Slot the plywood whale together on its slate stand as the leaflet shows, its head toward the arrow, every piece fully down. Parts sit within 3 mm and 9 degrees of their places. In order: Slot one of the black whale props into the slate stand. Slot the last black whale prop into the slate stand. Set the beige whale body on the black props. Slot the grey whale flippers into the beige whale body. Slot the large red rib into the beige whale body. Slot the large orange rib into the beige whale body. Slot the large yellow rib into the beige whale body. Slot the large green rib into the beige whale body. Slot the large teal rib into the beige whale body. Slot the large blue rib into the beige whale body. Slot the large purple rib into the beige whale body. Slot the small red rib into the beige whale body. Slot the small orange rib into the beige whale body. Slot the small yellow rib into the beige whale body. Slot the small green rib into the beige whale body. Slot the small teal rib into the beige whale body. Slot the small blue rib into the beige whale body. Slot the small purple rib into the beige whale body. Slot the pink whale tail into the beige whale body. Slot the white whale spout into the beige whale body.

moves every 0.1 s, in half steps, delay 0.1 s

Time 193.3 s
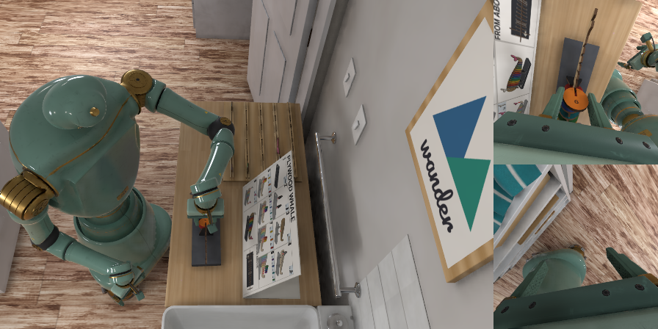C558 R413902356501600500449500414110e345842382 L483817388497600499400497493043e491784458

L499552502e485546504
L499550502e485542504
L499536502
L500524500500500500500
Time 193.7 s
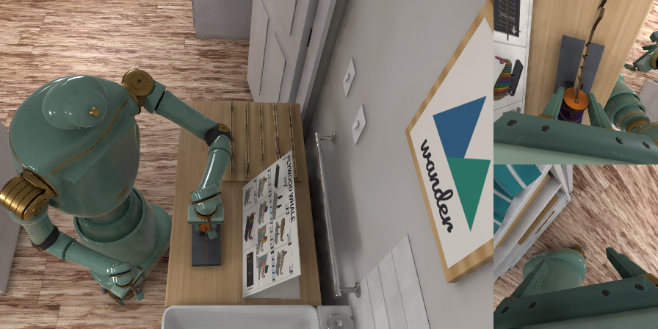C558 R413902356501600500449500414110e345842382 L483828388497600499400497493043e488793459

L500510500
hold
hold
L499500502500500500514
